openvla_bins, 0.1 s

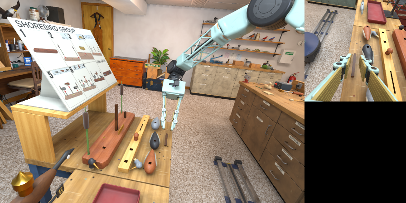R 79 118 744, -18 90 -39, -98 -15 11, 27. Camera 1254, 9 -92 -37

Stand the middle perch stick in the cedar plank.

128 132 129 128 128 128 39
